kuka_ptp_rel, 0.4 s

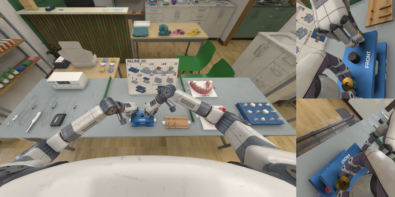R joints 42 28 -63 95 79 -71 -57, 431 -21 94, -1 -1 -100, -31 95 -1, 19, tips 15 29 124, 24 63 125, 7 63 125, -10 40 61, -21 40 55. L joints 18 40 -44 117 42 -62 -3, 428 105 94, 0 1 -100, -60 80 1, 20, tips 16 -30 124, 24 -65 125, 6 -65 125, -10 -40 61, -21 -39 55. Torso joints 871. Base. Head 0 54. Camera 123 1 713, 58 0 -81, 0 -100 0

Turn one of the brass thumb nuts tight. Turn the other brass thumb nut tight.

R: PTP_REL {A1 -12.39, A2 2.55, A3 4.71, A4 15.50, A5 -38.14, A6 6.66, A7 55.45}
R: GRIP(4.3)
R: SET_ring({ring_x 0.1, ring_y 1.1, ring_z -2.6})
R: SET_little({little_x -0.8, little_y 0.6, little_z -3.4})
L: PTP_REL {A1 14.76, A2 -2.38, A3 -7.98, A4 -15.53, A5 33.73, A6 -11.61, A7 -52.90}
L: GRIP(4.6)
L: SET_thumb({thumb_x 0.5, thumb_y -3.3, thumb_z -2.1})
L: SET_index({index_x -0.1, index_y 2.9, index_z -0.5})
L: SET_middle({middle_x -0.1, middle_y 2.8, middle_z -1.7})
L: SET_ring({ring_x 0.1, ring_y 0.0, ring_z -1.9})
L: SET_little({little_x -0.9, little_y -1.0, little_z -2.8})
